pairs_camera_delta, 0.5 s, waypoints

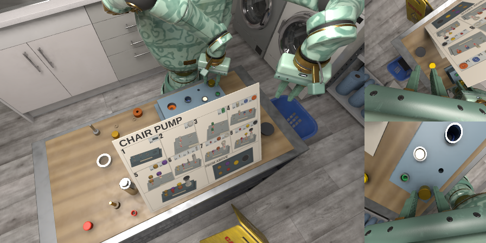R 120 -164 827, 3 49 87, -96 -23 16, 36. L 293 -76 574, 2 49 87, -93 -30 19, 24. Base. Camera 729, -3 -48 -87

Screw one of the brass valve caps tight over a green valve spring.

R: position x=+1 y=-1 z=+0 rotation rx=-1.1 ry=-23.9 rz=-42.9 | L: position x=+0 y=+0 z=+0 | base forward=+0 left=+0 turn_left=+0.0
